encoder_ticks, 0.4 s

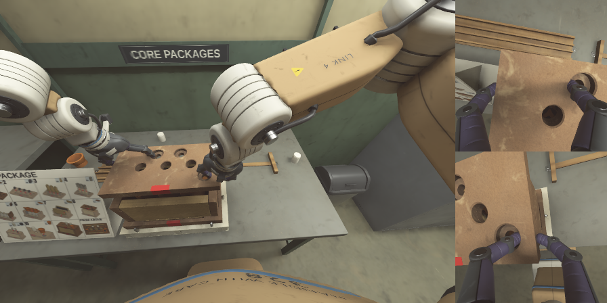R joints 115 -4 -101 111 -69 -3 -52, 350 10 304, 33 16 -93, -17 -96 -23, 19, tips 0 -22 146, 0 14 147. L joints 117 42 -113 118 -71 -6 -95, 439 284 304, 37 0 -93, 18 -98 7, 101, tips 0 62 146, 0 -56 147. Torso joints 580. Base. Camera 97 0 688, 67 -6 -74, -8 -100 0
3361,2002,898,3311,1267,2014,1462,19,0,-22,146,0,14,147,3382,2526,764,3389,1242,1981,968,101,0,62,146,0,-56,147,580,0,0,2048

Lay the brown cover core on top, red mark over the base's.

3364,2005,900,3314,1264,2018,1464,5,0,7,132,0,-26,120,3386,2521,767,3390,1236,1986,971,86,0,26,145,0,-6,139,580,-12,30,2046
